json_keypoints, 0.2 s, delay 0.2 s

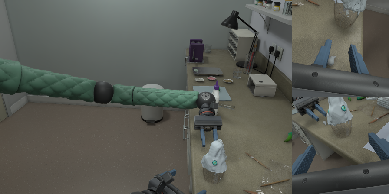R 863 389 71, 33 92 -21, 94 -34 0, 110. L 866 657 52, 35 -79 -50, -92 -39 -3, 36. Camera 1027 -188 650, -43 80 -43, 88 47 0
{"right": {"points": [822.9, 278.7, 95.5, 801.5, 411.1, 70.5, 923.8, 367.2, 70.9]}, "left": {"points": [824.1, 752.3, 111.7, 840.5, 646.2, 51.0, 892.4, 668.2, 52.9]}}

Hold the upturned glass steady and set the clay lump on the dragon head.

{"right": {"points": [848.9, 348.3, 77.9, 827.4, 480.7, 52.8, 949.8, 436.8, 53.1]}, "left": {"points": [851.3, 785.0, 122.3, 843.5, 684.3, 51.6, 898.8, 695.8, 51.8]}}
